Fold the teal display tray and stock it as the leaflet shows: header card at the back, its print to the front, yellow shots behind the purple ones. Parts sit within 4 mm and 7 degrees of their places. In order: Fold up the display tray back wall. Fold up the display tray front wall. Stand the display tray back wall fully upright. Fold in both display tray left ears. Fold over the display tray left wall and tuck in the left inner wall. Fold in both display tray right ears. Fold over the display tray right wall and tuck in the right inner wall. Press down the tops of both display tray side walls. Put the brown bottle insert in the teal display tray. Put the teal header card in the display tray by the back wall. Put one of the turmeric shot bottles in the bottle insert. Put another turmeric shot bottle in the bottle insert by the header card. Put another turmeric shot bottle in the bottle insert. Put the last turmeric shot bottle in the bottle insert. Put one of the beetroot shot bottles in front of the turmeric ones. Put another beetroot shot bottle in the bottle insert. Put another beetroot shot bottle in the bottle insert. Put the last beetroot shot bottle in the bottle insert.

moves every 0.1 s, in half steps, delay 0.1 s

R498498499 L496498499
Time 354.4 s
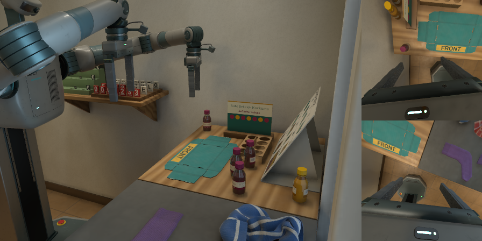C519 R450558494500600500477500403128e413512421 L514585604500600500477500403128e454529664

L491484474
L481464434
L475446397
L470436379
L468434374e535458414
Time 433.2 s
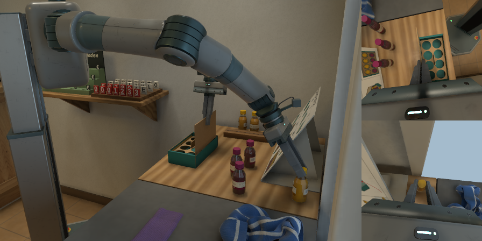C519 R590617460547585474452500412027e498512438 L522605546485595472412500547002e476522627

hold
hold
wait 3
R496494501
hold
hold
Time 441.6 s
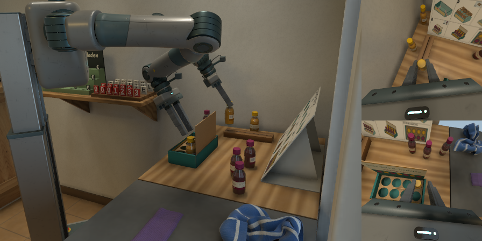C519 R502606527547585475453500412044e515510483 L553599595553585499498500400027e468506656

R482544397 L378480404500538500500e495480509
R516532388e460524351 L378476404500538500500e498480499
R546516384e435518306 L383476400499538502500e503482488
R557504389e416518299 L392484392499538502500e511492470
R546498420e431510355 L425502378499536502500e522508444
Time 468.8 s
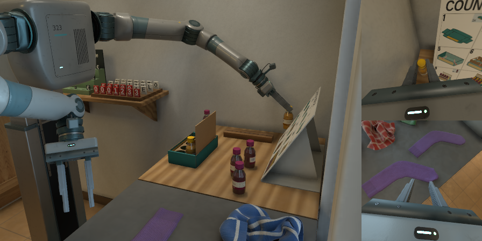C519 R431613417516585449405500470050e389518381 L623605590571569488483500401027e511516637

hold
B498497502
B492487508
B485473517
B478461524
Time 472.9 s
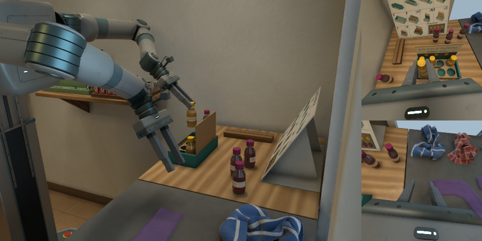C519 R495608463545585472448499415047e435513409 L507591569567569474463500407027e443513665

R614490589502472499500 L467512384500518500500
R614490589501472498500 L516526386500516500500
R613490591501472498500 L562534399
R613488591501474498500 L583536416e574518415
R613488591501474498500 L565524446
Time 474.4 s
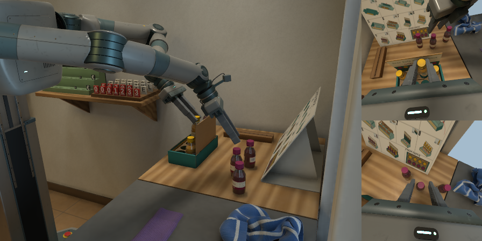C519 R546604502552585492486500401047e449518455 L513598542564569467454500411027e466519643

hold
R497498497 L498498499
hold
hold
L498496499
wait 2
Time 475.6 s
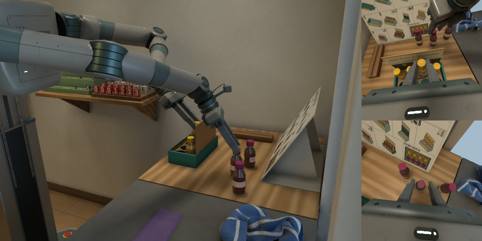C519 R547614502552585492486500401047e448525458 L514606542564569466453500412027e465522642

R497508497501500498478 L494550498e504528485
L496540499e504522487
R496498499 L496530499e503516490
hold
hold
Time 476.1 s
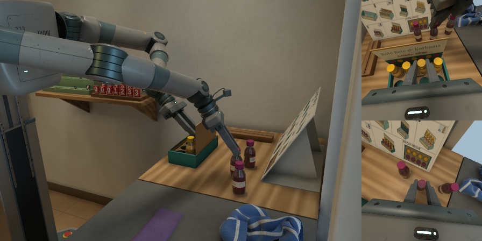C519 R547616502553585493486500401027e448527459 L513615542564569466453500412027e466528640

hold
hold
hold
L498496499
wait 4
L497496497
hold
hold
hold
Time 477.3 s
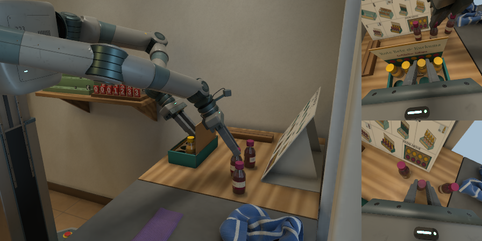C519 R547616502553585493486500401027e448527459 L513615542564569466453500412027e466528639

R464472496 L498496499500500500513
R431450495
R396442491 L498494499
R373456493 L496488499
R362472496501496502500 L496454499501500502500
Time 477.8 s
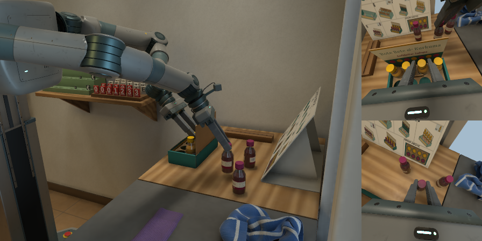C519 R536610501553584493486500401027e448521449 L514615542564569466453500412040e466528640

R358478503501492502500 L496414501504500507500
R360476518499488502500 L496384501508500515500e512408508
R365468534500484500500 L496372501512500522500e516390501
R374458555500484500500 L506382500515500527500e520392489
R388448572500484500500e502480501 L520400495516500530503e524402476
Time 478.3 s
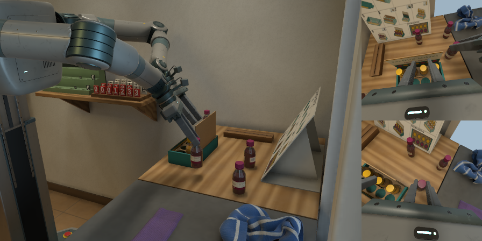C519 R508605504553585497494500400027e446513435 L514597543557576470453500412040e467516641

R402440588500484500500e510466536 L547446480516500530500e536426448
R415438598499484502500 L575490463516500530503
R434440612499484502500 L594522448516500530500
R451448619500484500500 L603530438515500529500
R483470624500486500500 L604530434512500524500
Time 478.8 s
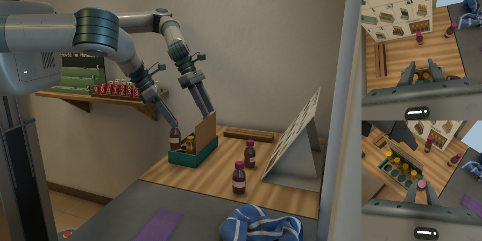C519 R491594524553585502505500400027e448506442 L527591537539590480453500412045e475502630

R515494623500486500500 L606532435508500517500e551512373
R549522612 L608536437e544526377
R570540595 L613540441
R559536561 L614546445
R535522531 L611546449
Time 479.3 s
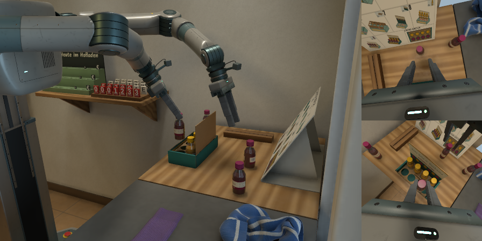C519 R497596547552585506512499401027e450508463 L550598524529594484453499412045e486504605

L578534462
L540518478
L512506493
hold
R498496499
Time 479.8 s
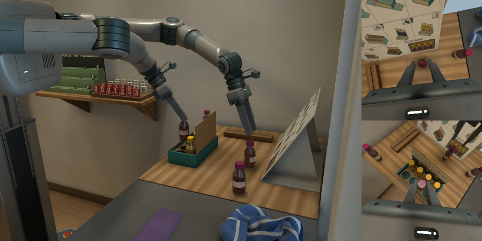C519 R500598549552585506512500401027e450510467 L563604518530594484453500412045e488512590

hold
hold
hold
R497496495
L496498499
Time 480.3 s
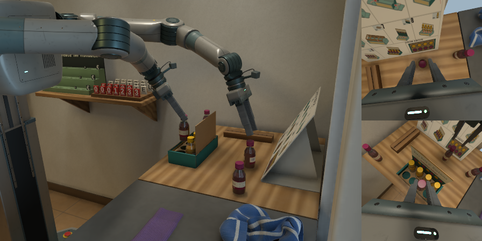C519 R500598549552585506512500401027e450511467 L563604518530594483453500412045e488512590

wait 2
R498496499
L496496499
hold
R498508499 L494514498
R500532500 L494554500502498501500e498534477
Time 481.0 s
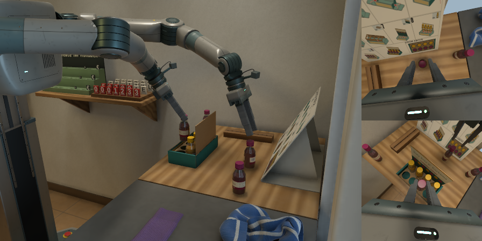C519 R501598549552585506512500401027e450510467 L563604518531594483453500412045e488512590

R502554501 L491578502e498548472
R502560499 L493568502e496542478
R501558498501498498500 L494540500e499528483
R498554499 L494516498
R494548498 L496504499500500500480
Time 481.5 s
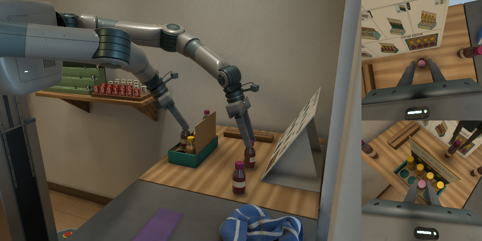C519 R502609549553585507513500401027e449517468 L562616518530594484454500411045e488518587

R496536499 L496498499
R496522499
hold
hold
hold
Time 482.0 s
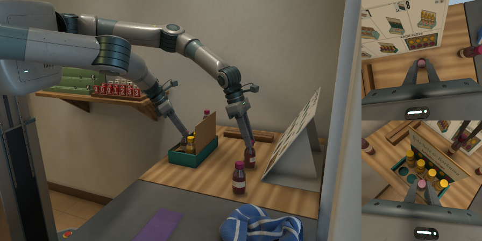C519 R501616549553585507513500401027e449523469 L562617518530594484454500411027e488519586

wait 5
R498496501 L496496501
hold
hold
hold
hold
R496498499500500500513
hold
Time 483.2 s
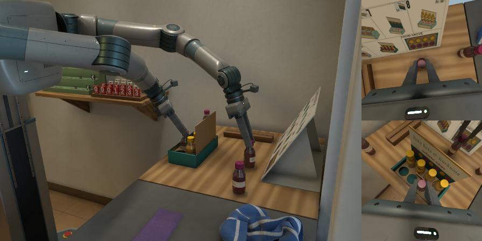C519 R501616550553585507513500401027e448523470 L562617519530594484454500411027e488519587

hold
hold
R498496499 L496474501
R498494499 L493428504
R499472498 L487384509
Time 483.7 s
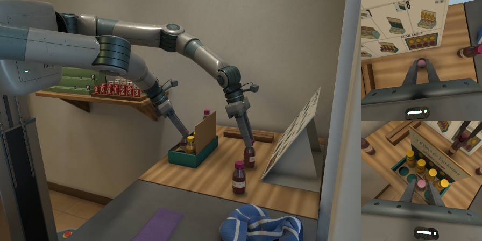C519 R501616550553585507513500401040e448523470 L562615519530594484454500411027e488519587

R500430494500502500500 L474358518e497416553
R507392483500506500500 L458358532
R518374468500508500500 L444366544
R533382445500512500500 L430378557e475424593
R549402423500512500500 L419390566e466430603
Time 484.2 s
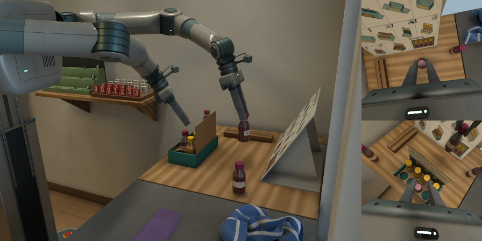C519 R503599547553585505510500400040e450513467 L555588524530594484454500411027e487503599

R561428405500512500500 L411402572e459438607
R569456391500514500500 L403410576
R573480384500514500503 L400420581
R572502379500514500500 L395432589
R571518377500514500500 L394452594e434486614
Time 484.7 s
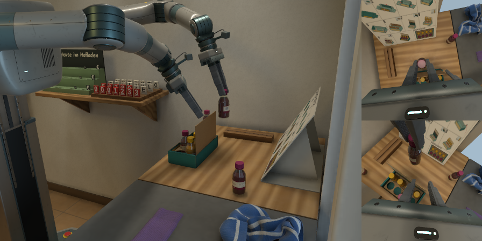C519 R517588526553585500500500400043e450503453 L537570540531594484454500411027e478490622

R566534380501514498500 L392480600e428500614
R564542379501512498503 L395514599e427518608
R562546378501512498500 L401550592e430536598
R561544376500512500500 L412580575e445548574
R559542375500512500500 L426608547e469552543
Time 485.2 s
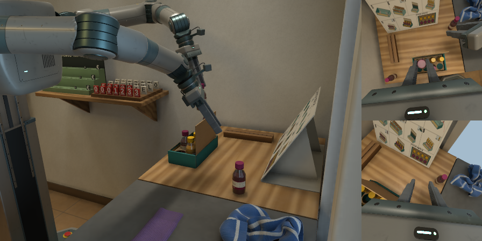C519 R531596502553585496491500400046e448508441 L517570560531594484454500411027e463490645

R557536373 L443624517e494554515
R555534372 L460634486e521552483
R547528389 L472616473e532548470
R529514427 L484574477e527528472
hold
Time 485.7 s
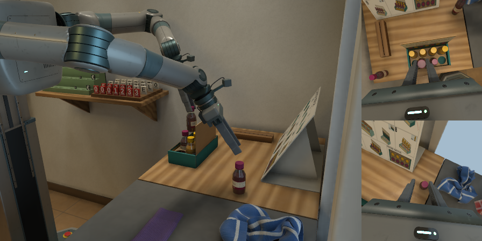C519 R543603477552585493487500401046e445515433 L508595561530594484454500411027e462501648

hold
hold
hold
hold
hold
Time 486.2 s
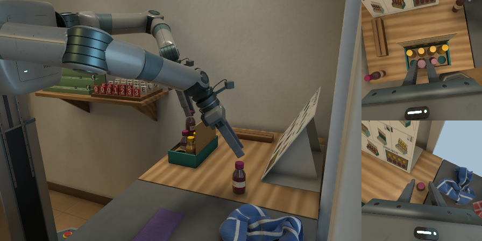C519 R544604475552585493487500401046e445515431 L507598561530594484454500411027e463503647

L499496496
R496498499
hold
L499496498
hold
hold
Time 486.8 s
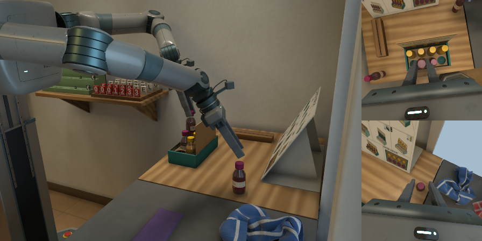C519 R544604475552585493487500401046e445515431 L508598560530594484454500411027e464503646

hold
R496540499 L494524500
R496576499 L491550502
R496580499500502500500 L491564502
R496554499 L496560501499502498500
R498524499 L496554501
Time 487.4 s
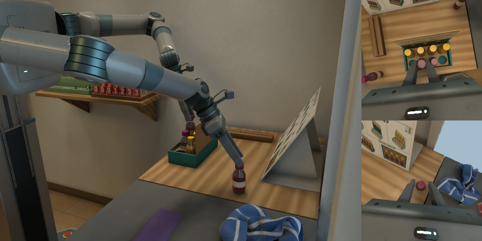C519 R544613474552585493487500401046e444522434 L507604560530594484454500411027e465506645

R496508499501500498479 L496550501
L496540501500500500500
R496498499 L498528499e510510486
hold
R496498499500500500497
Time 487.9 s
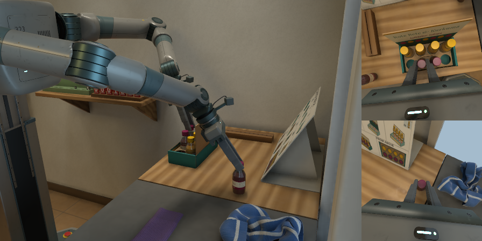C519 R544616475553585493486500401027e444524435 L507615561530594484453500412027e466511644

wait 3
L496498499
hold
hold
L496496499
hold
hold
R469464512 L498496499500500500513
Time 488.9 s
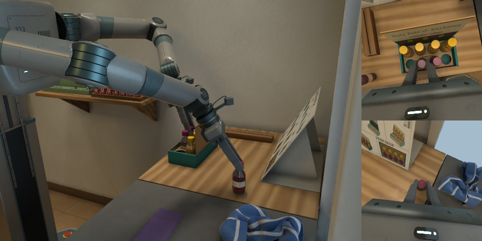C519 R544616475553585493486500401027e444524434 L507616561530594484453500412027e466511643

R440434527
R409420542500502500500 L498494499
R386432555500504500500 L496484501
R379448567500506500500 L497450503
R382456578500508500500 L501420513
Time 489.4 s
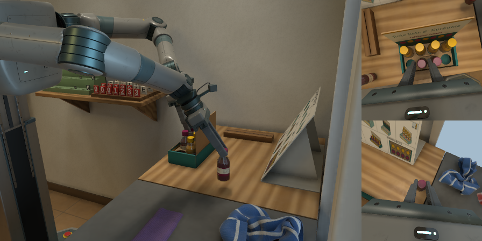C519 R530606482553585492485500401027e443515428 L507615561530594484453500412040e466511644

R385460588500508500500 L511430543501500502500
R391458596500508500500 L522462577505500506500
R394460601500508500500e511486532 L532488605506500508500e458482546
R397460606500508500500e519488564 L539494617507500510503e457484540
R401462607500508500500 L544490623507500512500e458484538
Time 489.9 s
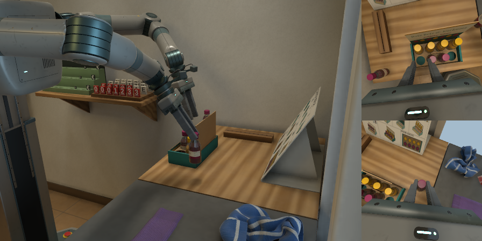C519 R507598500552585489479500402027e445510432 L511605574527595486453500412042e459506652

R407462613500508500500 L544486623507500512500e463490533
R422476619500508500500 L543488625507498512500e469494527
R443490627500506500500 L544488623507500510500e478496519
R480514627500506500500 L544492623507500510500
R512532618 L544494623507500510503
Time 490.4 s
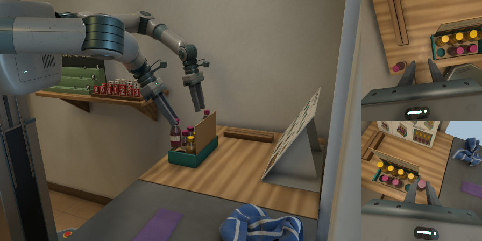C519 R491593525552584486474500403027e449509451 L520603599518598490453500412043e451503659

R520530583 L544500623505500510500
R514516544 L540504615506500508500
L529502581
L513498541
hold
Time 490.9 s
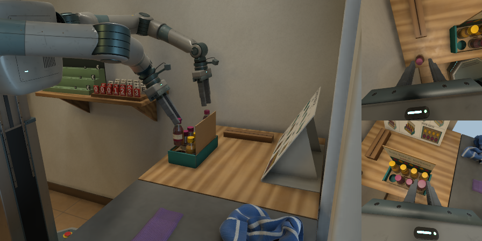C519 R494598538551585485473500404027e450514467 L529604622512599493453499412046e449504661

hold
L498498501
hold
hold
R497522497 L497538503e517510486
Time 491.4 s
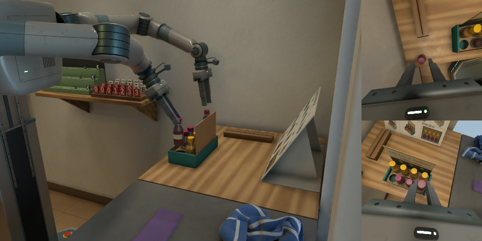C519 R494598538551585486473500404027e450514467 L529604623512599493453500412046e449505661

R497548495 L496574505e525518478
R499562496 L496578507
R501560498 L497554503
R498556499 L498526501
R494552498 L496508499500500500479
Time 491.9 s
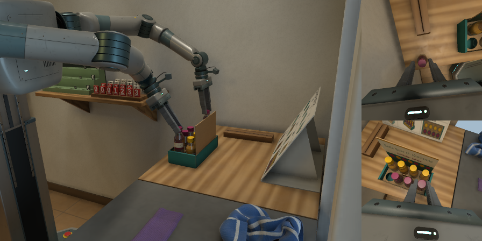C519 R495608538551585486473500404027e449519468 L529616624512599493453500412046e452507658

R496540499
R496528499
hold
hold
hold
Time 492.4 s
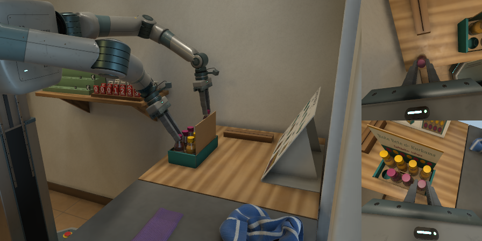C519 R495616538551585486473500404027e448525470 L529617624512599493453500412027e452508658

R496498499
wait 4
R499498498500502500513 L490462478e491504508
L482432455e488492513
R499496498 L473416428e490484505
R494488498500500500500 L466422409e503476497
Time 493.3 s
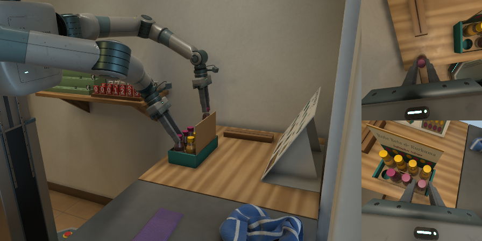C519 R495616538551585485472500404040e448526470 L528611620512599493453500412027e451508659

R472472502 L463436396
R448462508 L461446389
R421472515 L460454386
R403490518500500500528 L457458383
R392504515 L455466383e537484465
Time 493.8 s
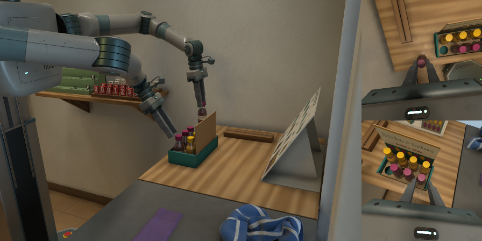C519 R486611539551585486472500404040e449523469 L521599598512599494453500412027e453503658

R387510509500500500535 L455474383e544484456
R385506502 L461494383e554486443
R390502498 L469512391
R421498498 L478516423
R457498498
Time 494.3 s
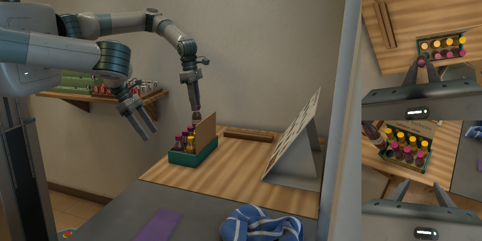C519 R464612541552585486473501404080e448526472 L513598575512599494453500412027e462500648

L494500486
hold
L497496497
hold
hold
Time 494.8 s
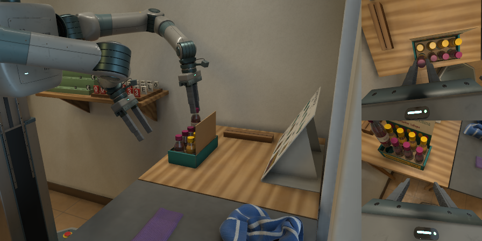C519 R460612541551585486473500404080e448527474 L512599572512599494453500412027e465501645

hold
R499498498
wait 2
L498522501
L497548503
L495562503
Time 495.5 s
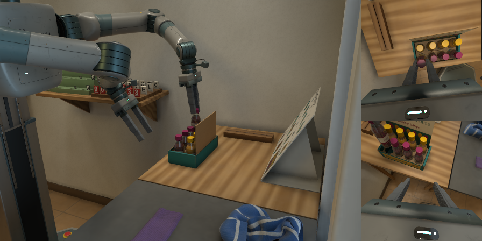C519 R461612540551585486473500404080e448527473 L513600572512599493453500412027e465501645

L495560503
L496554501
R498498499 L498550499501500498500
L497540497
L496528499
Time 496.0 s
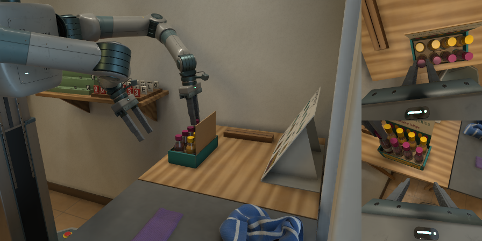C519 R461612540551585486473500404080e448527473 L512613573512599494453500412027e466507643

L498514499
hold
hold
hold
L496498499500500500513
Le503494497
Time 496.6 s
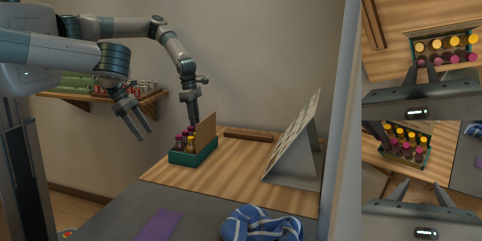C519 R461613541551585486473500404080e448527473 L512616573512599494453500412027e467509642

L498496499
hold
hold
L497496497
L494492500
L473478515
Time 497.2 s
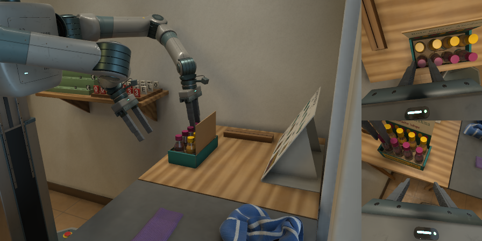C519 R461613541551585486473500404080e448527473 L513616573512599494453500412040e467508642

L448466535500500500509
L419472556
L401488569500500500531
L387500574e413508585
L387500567e413506577
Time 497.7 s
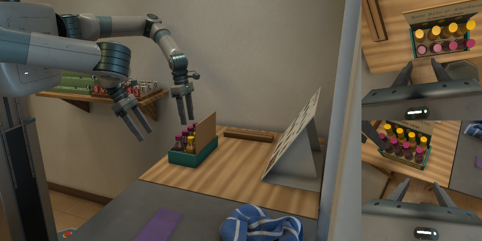C519 R461612541551585486473500404080e448527473 L502612580513599493453500412079e458507652

L416498545
hold
hold
hold
hold
